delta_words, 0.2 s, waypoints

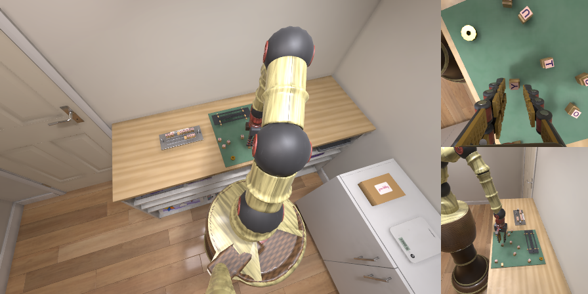R 175 931 553, -2 100 0, 1 0 100, 28. Base. Camera 1016, 0 88 48, 100 0 0

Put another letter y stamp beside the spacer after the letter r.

R right 6 down 20 cw 1 tipright 1 B500500500
